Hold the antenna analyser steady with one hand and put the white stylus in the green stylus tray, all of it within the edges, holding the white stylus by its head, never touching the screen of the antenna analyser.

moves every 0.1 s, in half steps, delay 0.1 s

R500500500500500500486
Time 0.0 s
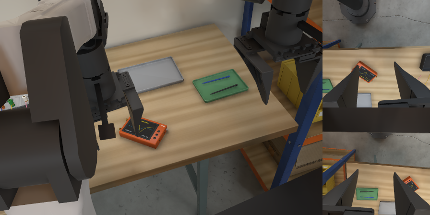C546 R548598350500600500408499462075 L469614341500600500407500463075

R494504504500498502500 L502502504500498500500
R483510509502494504477 L501506512498494498500
R464524519501488508500 L504512526496486498500
R444538532503480516486 L509518543494480496500
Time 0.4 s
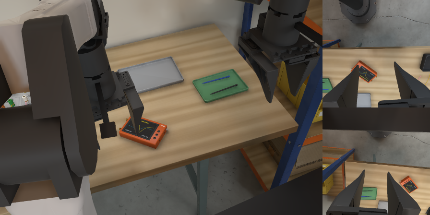C546 R546599352498600500408498460048 L469614343501600500408501460075

R421554542502474522500 L510526555492470493500
R408566551504468526486 L515532565491466491500
R402574555504466526500 L515538569489462491500
R400578557506464529493 L515542571489460491500
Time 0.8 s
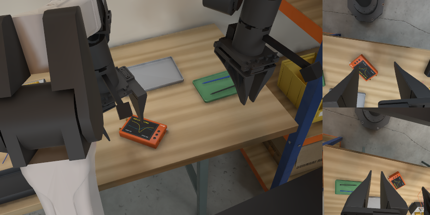C546 R531609360484599501418487445020 L471619354505600496417502444075

R400580557506464529500 L513546571489460489500
R404584555504462528500 L515548569489460489500
R406588553504462528500 L513554565487460489500
R408590551504464528500 L514558561487462491500
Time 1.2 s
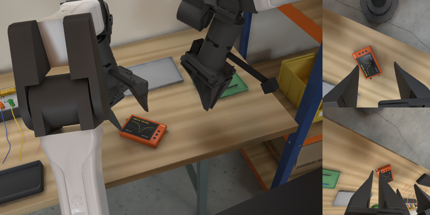C546 R513625370466594498436476427013 L474628367513599491434502424075

R418590546504466526500 L510560551489464491500
R431590537504470524500 L509560539491466491500
R452576525505476518500 L506552525492472493500
R473554514503484512500 L503536514494482496500
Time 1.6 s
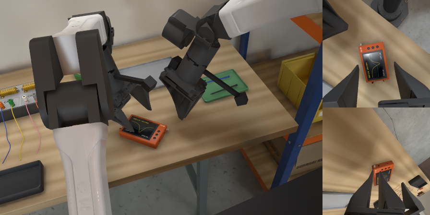C546 R498641379452588493457470415013 L476639376521597488453499412075

R490532505501490508500 L502520506498490498500
R496518502 L502510504
R498510500500496502500 L502506502
L502502502500498498500
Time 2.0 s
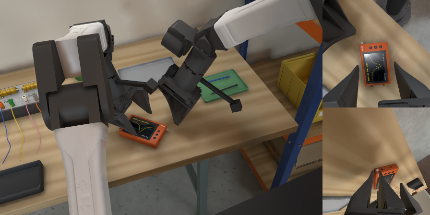C546 R496647380449586491463469412013 L476643377522597488458498409075

hold
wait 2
R496504500 L502506502
R494506498502500502500 L504510502498498500500
R490508495 L506516500
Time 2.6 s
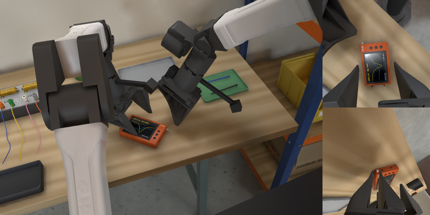C546 R496647380449586491464469412013 L476643377523597488459498409075

R488512495504502502500 L508518501
R488512495 L508516501
R492512495502502500500 L508514501
R496508498
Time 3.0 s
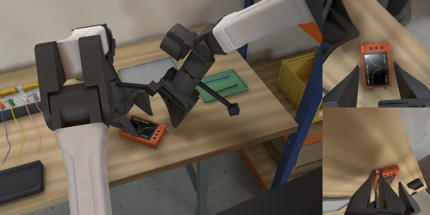C546 R494649379448585493464470412013 L477645377523597487459497409075

hold
hold
hold
R498504500 L502506500
R496506500 L504510500
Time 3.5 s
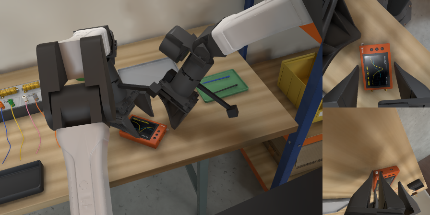C546 R494649378448585493464470412013 L477646377523597487459497409075

R494506500 L506516500
R492506499 L506522500
R492508499 L506526498
R492510499 L504528498
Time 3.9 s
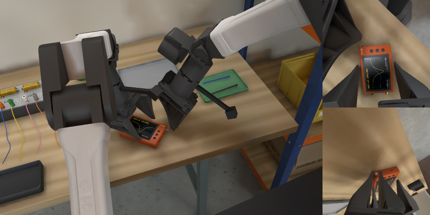C546 R493650378448585493464470412013 L478649377523597487459497409075

R492510499 L504524500
R492508499 L504518500500500500491
R492506499
hold
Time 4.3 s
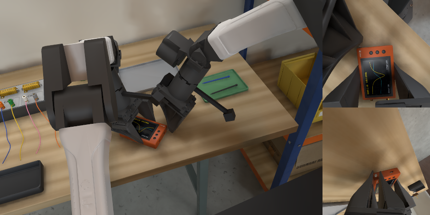C546 R492652377448585493464470412013 L479652377523597487459498409069

L502506500498498500493
R498502502
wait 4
R496504502502502502500
R494506504504502506500
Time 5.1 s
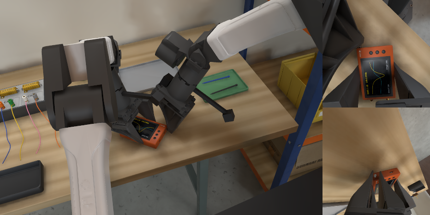C546 R492652377448585493464470412013 L479652377523596487459497409070

R492506503503504508500
R490504503505506510500
R488504505505506512500
R486504505
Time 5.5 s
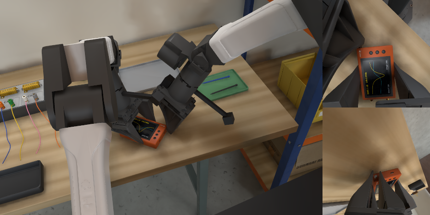C546 R491653377445583495463470412013 L479652377523596487459497409070

R486504505503502508500
R486502505504500506487
hold
hold
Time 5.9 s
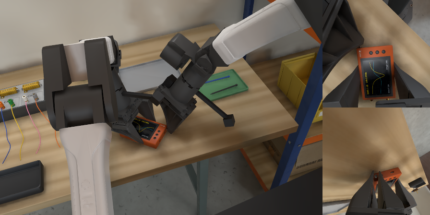C546 R491653377443582496463470412000 L479652377523596487459497409070

R489498507
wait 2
R494496506505502508513
R496492506507504513500
R495494508
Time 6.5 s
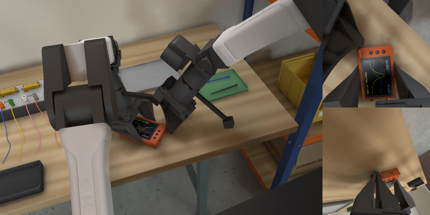C546 R490653377440580496463469412012 L479652377523596487459497409070

hold
R495500510
R493500510
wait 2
R502498504
R510498499
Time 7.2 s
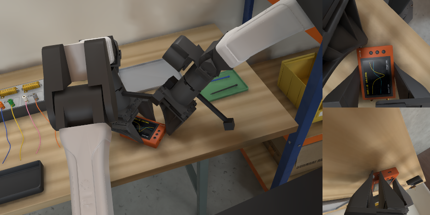C546 R490653377439579498463469412013 L479652377523596487459497409070

R514498501
R512498505
hold
hold
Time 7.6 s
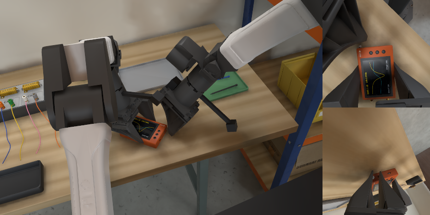C546 R492652377438578499463470412013 L479652377523596487459497409070

R505500510
R505500514
R501500514
R495500510
R494504506
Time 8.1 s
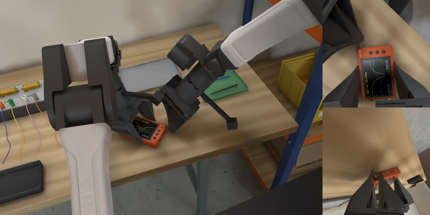C546 R492652379438578500463470412013 L479652377523596487459497409070

R494504506
R494504506
R494504504
hold
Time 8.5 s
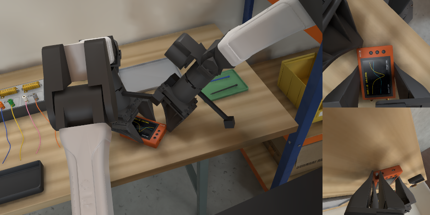C546 R490652380438578500463470412013 L479652377523596487459497409070

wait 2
R496502496
R495502490
R495502492
hold
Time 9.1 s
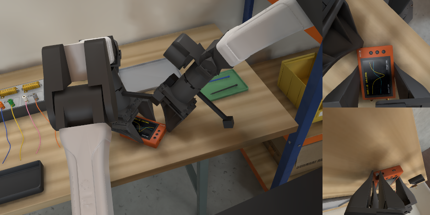C546 R490652379438579499463470412013 L479652377523596487459497409070

hold
R496504494500500500487
hold
hold
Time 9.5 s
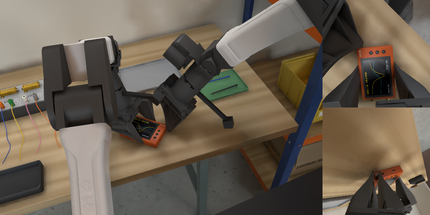C546 R490653378438579499463471412005 L479652377523596487460497408070

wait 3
R504502498
R512500499
R522500496
R531498488
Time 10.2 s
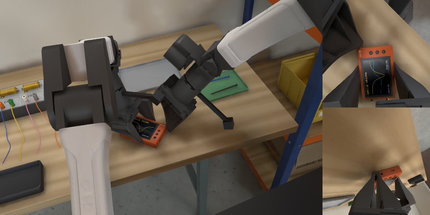C546 R490652379438578500463471412005 L479652377523596487460497408070

R537500483498500498500
R543500481
R544500479
R544500479
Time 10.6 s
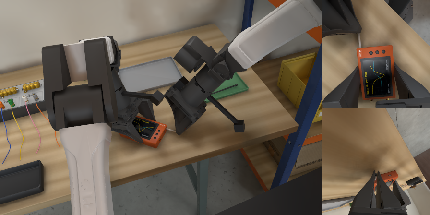C546 R497652376438579500462470412005 L479652377523596487460497409070

R543500481
R544500479
R541500481
R541500481
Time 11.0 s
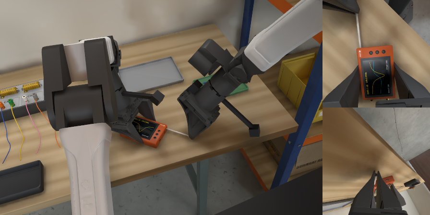C546 R505653372439579500462470412005 L479652377523596487460497409070

R539500483
R535498485
R523498490
R515496493
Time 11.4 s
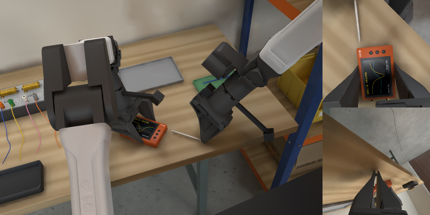C546 R512653369439579500462470412005 L479652377523596487460497409070

hold
hold
hold
L500500500500500500500
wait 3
L500502500500500500510
hold
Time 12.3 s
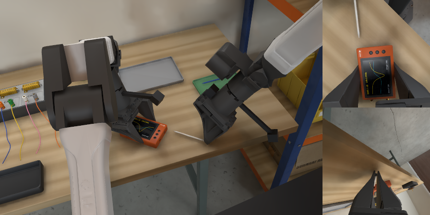C546 R514653368439579500462470412005 L479652377523596487460497409070

hold
R500488504502496502500 L500498500
R501476508504492500500 L500492498
R508456523506484498500 L500478500
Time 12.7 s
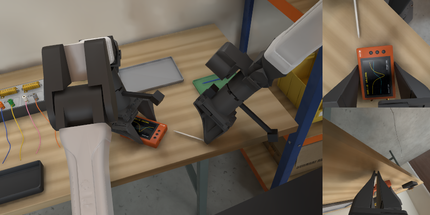C546 R514652369439579500462471412005 L479652377523596487460497409075

R515436539510478497500 L498460502
R526426562514470497500 L490446497500500502500
R536428583516466495500 L483438489
R545442600516464495500 L466434473
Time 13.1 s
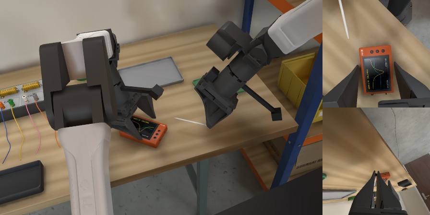C546 R517642376441580497474477406005 L478646377523597487460497408075

R548454608516462495500 L449432456500502500500
R552474612516462495500 L440434443
R552490616517462493500 L438438441
R552506616517462493500 L450450450
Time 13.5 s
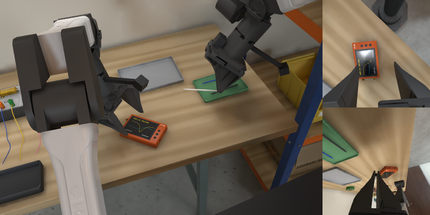C546 R525633396445583493496489401005 L470634370522597487460497409075

R550518614516462495500 L465464463
R545532600516466495500 L480480478
R538544583514470497500
R526544556510476497500
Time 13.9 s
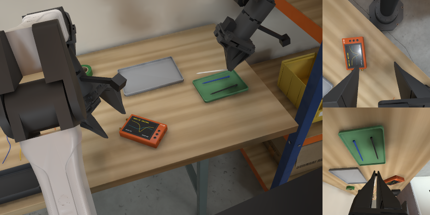C546 R534636417450586490520500402005 L462627364523597487460497409075

R514536531506484496500
R507524513
R506514506502496498500 L498496496
hold
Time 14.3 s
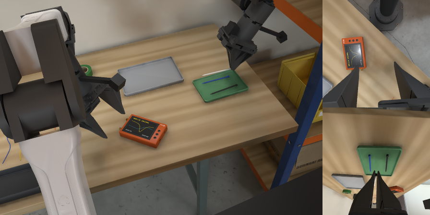C546 R538642425452587489530505405005 L462627363523597487460497409075

hold
R502510502
R502514500500496498500
R502524498500492498500
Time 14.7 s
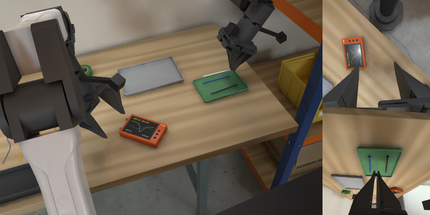C546 R538643425453587489531505405005 L462627363523597487460497409075

R502530496500490496500
R502534496502490496500
R504536498502492496500
R502532498500494498500
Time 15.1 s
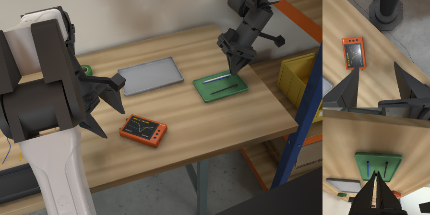C546 R538648424455588487536504407005 L462627363523597487460497409075

R500526498
R500518500
R500512502502498500500
R500508500
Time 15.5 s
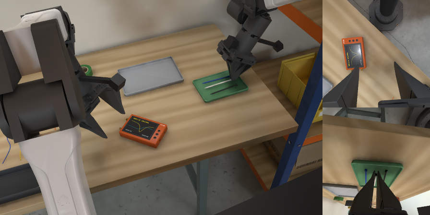C546 R539652424456588486538504408005 L462627363523597487460497409075

hold
hold
R500504500500498500510
R500504500500498500508
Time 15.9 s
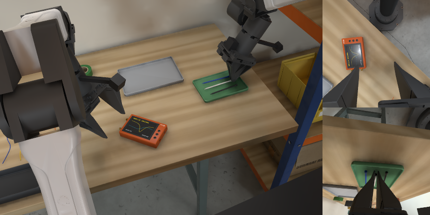C546 R538653424455588486538505408005 L462627363523597487460497409075

hold
hold
hold
R500500500
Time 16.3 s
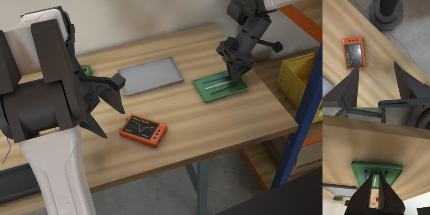C546 R538653424455588486539505408013 L462627363523597487460497409075

R500494500
R500482498
R500468496500500500511
R495448490
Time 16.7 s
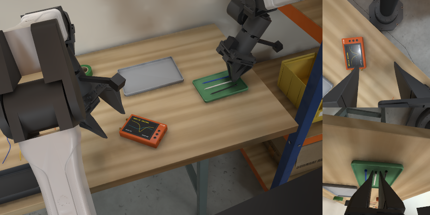C546 R538652424456588485539504408013 L462627363523597487460497409075

R489436479502500500511
R483426461
R478424446500500498503
R476428440
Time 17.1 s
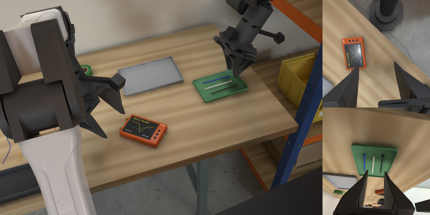C546 R537641420455588486539505408035 L462627363523597487460497409075

R478436442
R483450453
R490466467
hold
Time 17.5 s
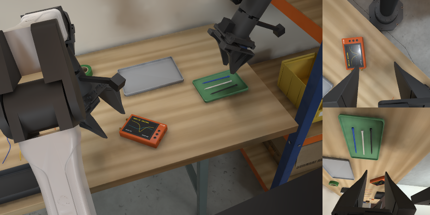C546 R532629410456588486539505408038 L462627363523597487460497409075

R501492492
hold
hold
hold
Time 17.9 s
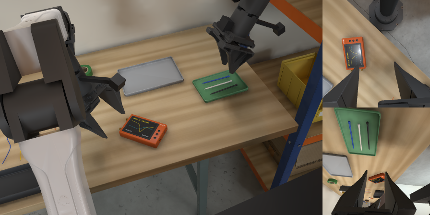C546 R531627408456588486540505408038 L462627363523597487460497409075

hold
hold
hold
hold
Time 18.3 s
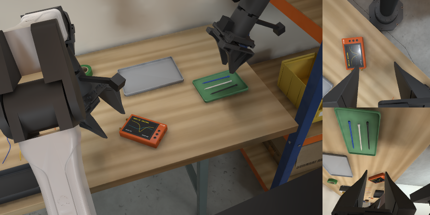C546 R531627408456588486540505408038 L462627363523597487460497409075

hold
hold
hold
hold
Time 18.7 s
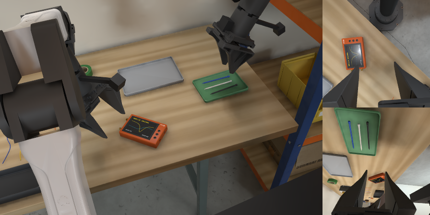C546 R531627408456588486540505408038 L462627363523597487460497409075

done
